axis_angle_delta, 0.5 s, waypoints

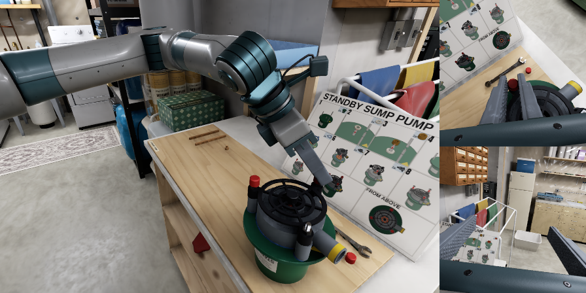R 520 -382 537, 98 19 -7, 18 -98 -3, 128. L 650 -81 218, 53 -29 -80, -48 -88 0, 19. Base. Camera 298 -293 491, 44 74 -50, 86 -52 -1

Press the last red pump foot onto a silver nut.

right position: 0.0 0.0 0.0
left position: -0.1 0.1 0.6; rotation: 0.48 0.85 -0.23 0.1; gripper: 3.2
base: 0.0 0.0 0.0
